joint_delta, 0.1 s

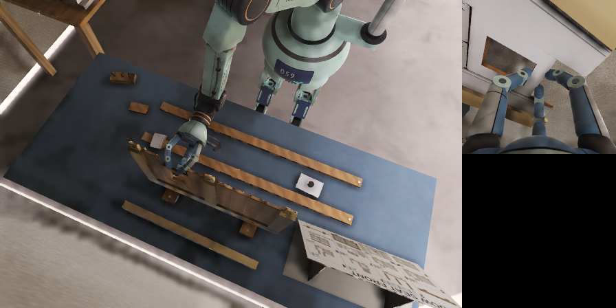R joints 27 56 111 -27 -81 6, 614 -205 240, 100 -1 -7, 7 0 100, 25, tips 0 -22 151, 16 10 148, -18 10 147. Torso joints 301. Base. Camera 822 27 1026, -36 -12 -92, -38 92 3

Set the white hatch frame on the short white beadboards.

R500499501501501500485t500508497i499493498m501491498 B500500500
